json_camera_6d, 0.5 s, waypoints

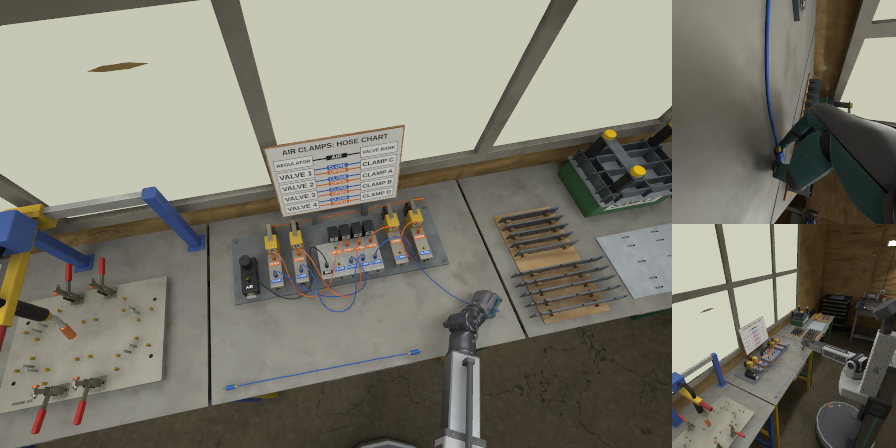R 537 292 1140, 74 45 51, 22 -87 45, 5, tips 13 30 121, 15 65 123, 6 36 86, -9 31 79, -18 32 71. Base. Camera 1165, -2 -47 -88
{"arm": {"position": [0.537, 0.292, 1.140], "rotation": [-0.639, 0.221, 0.737, 0.216, -0.867, 0.448], "gripper": 0.005, "thumb": [0.013, 0.030, 0.121], "index": [0.015, 0.065, 0.123], "middle": [0.006, 0.036, 0.086], "ring": [-0.009, 0.031, 0.079], "little": [-0.018, 0.032, 0.071]}, "base": [0.000, 0.000, 0.000]}

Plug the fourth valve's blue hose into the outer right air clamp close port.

{"arm": {"position": [0.537, 0.293, 1.142], "rotation": [-0.639, 0.221, 0.737, 0.216, -0.868, 0.448], "gripper": 0.000, "thumb": [0.015, 0.036, 0.122], "index": [0.015, 0.064, 0.123], "middle": [0.006, 0.036, 0.087], "ring": [-0.009, 0.031, 0.078], "little": [-0.018, 0.033, 0.071]}, "base": [0.000, 0.000, 0.000]}
